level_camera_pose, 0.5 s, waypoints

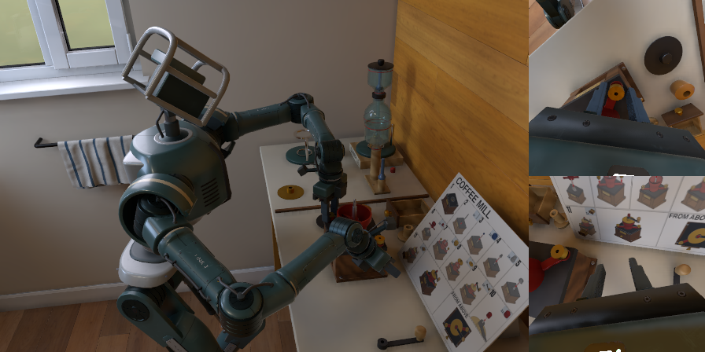R 263 819 933, 58 77 28, 46 -1 -89, 43. L 144 812 1167, 0 100 0, 63 0 77, 35. Base. Camera 933, -3 50 87, 100 6 0
R566705483558577528546499411043 L536703542500600500563500577035 B500500500

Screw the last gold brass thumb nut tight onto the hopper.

L536703542500600501462499592035 B500501500
